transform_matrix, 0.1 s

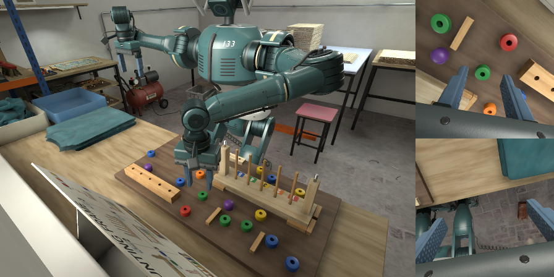R 286 -321 282, 0 0 -100, 0 -100 0, 110. L 505 224 102, 0 0 -100, 37 -93 0, 46. Base. Camera 848 534 530, -66 -53 -52, -61 79 -3
right matrix: 1.000 0.000 0.000 0.286 0.000 -1.000 -0.001 -0.321 0.000 0.001 -1.000 0.282; gripper: 0.110
left matrix: 0.928 0.373 -0.004 0.505 0.373 -0.928 0.001 0.224 -0.003 -0.002 -1.000 0.102; gripper: 0.046
base: 0.000 0.000 0.000

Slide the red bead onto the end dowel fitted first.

right matrix: 1.000 0.000 -0.001 0.286 0.000 -1.000 0.000 -0.321 -0.001 0.000 -1.000 0.282
left matrix: 0.881 0.472 0.006 0.542 0.472 -0.881 -0.001 0.214 0.005 0.003 -1.000 0.072
